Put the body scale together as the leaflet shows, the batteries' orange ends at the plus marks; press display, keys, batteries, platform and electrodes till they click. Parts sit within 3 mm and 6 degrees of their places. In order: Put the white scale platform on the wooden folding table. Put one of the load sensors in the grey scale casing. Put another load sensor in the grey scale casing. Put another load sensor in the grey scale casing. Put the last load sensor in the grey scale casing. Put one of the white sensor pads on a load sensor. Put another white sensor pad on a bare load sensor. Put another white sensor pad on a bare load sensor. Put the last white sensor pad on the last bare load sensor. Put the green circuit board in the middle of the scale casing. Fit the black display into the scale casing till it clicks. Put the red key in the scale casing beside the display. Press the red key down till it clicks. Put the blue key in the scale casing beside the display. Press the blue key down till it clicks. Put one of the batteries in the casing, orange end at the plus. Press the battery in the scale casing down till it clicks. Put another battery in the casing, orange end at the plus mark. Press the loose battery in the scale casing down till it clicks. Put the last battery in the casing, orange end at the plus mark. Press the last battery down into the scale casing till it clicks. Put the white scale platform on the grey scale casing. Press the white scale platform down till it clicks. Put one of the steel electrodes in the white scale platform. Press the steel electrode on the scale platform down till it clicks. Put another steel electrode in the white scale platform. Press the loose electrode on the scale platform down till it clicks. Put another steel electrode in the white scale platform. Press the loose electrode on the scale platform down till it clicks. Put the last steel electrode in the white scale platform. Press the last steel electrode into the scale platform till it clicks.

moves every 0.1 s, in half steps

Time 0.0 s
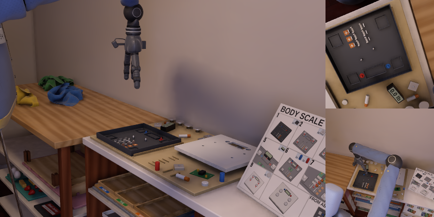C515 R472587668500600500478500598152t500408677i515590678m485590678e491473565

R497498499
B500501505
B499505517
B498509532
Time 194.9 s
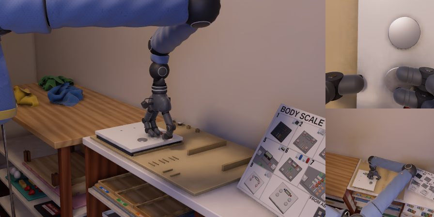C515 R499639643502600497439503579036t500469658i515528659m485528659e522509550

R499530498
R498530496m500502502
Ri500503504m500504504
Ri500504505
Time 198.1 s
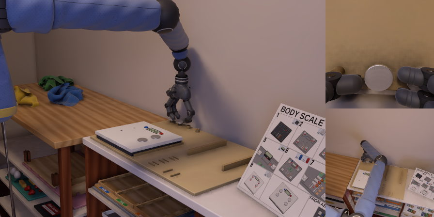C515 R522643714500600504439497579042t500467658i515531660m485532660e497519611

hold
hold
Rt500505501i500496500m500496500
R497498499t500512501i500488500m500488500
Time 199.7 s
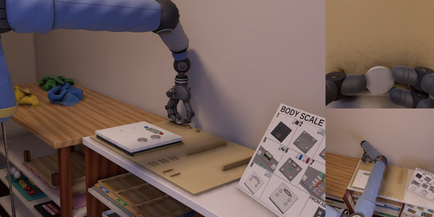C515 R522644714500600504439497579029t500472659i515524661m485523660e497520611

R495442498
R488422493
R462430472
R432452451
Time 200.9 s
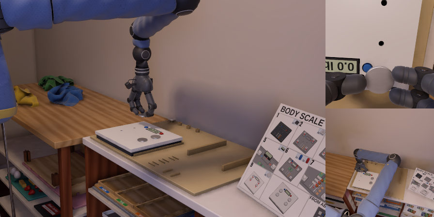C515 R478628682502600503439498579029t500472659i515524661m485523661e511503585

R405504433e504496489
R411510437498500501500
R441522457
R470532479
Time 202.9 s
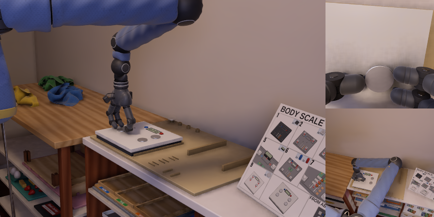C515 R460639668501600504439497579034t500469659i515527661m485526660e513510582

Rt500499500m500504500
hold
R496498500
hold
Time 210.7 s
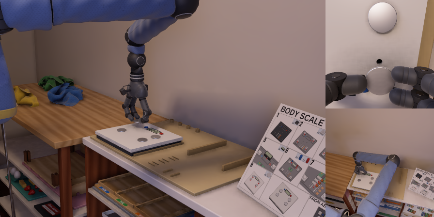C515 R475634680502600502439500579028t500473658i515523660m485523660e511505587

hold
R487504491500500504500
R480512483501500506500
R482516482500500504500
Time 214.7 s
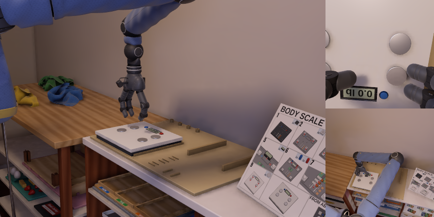C515 R473624668502600498439502579066t500457670i515546674m485545673e513491579

R467416451t500500499i500497499e509450451
R471420454499500503500e507454454
R472426460499500503500t500502499e503458461
R474440470e497446470
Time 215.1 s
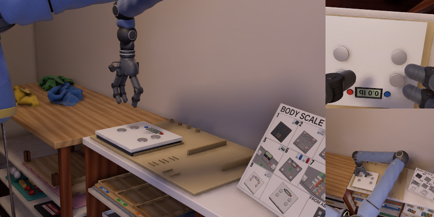C515 R466605657501600500439501579064t500456670i515543672m485543672e514480569

R481458480e489440483
R488478490e492464493
Re499488494
R498498501501500502500
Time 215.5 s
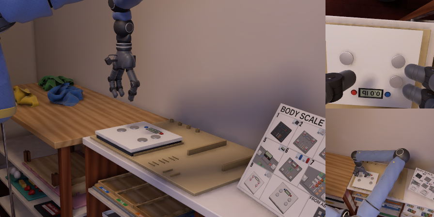C515 R464600654501600499439501579064t500456670i515543672m485543672e512472568

hold
hold
hold
hold
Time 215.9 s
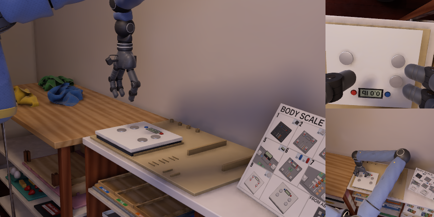C515 R464600654500600500439500579064t500456670i515543672m485543672e512472567

hold
hold
hold
hold
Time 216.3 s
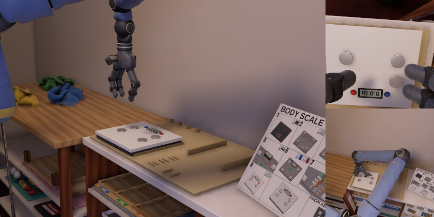C515 R464600654500600500439500579064t500456670i515543672m485543672e512472567

hold
hold
hold
hold
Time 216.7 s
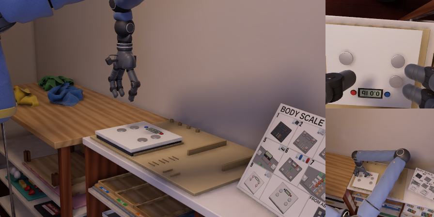C515 R464600654500600500439500579064t500456670i515543672m485543672e512472567

done
